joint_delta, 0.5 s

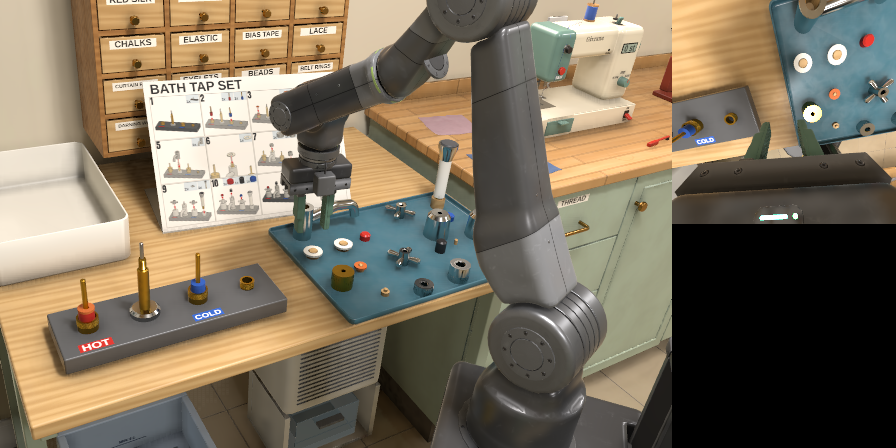R joints 23 32 91 0 57 26, 463 -237 137, 0 0 -100, -75 -66 0, 38. Torso joints 426. Camera 158 769 760, 22 -83 -51, -95 -30 9

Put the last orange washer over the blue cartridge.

R628535536499431394500
